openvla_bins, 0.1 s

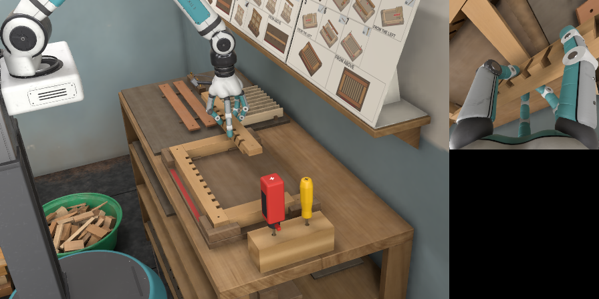R 12 -95 1686, 8 86 51, 94 -24 26, 37, tips 0 -27 146, 89 -30 145, 14 23 145, -14 23 145, -91 -30 145. Base. Camera 882, -8 -86 -50

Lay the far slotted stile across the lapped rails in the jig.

141 135 112 128 128 128 37 128 128 128 128 128 128 128 128 128 128 128 128 128 128 128 128 128 128
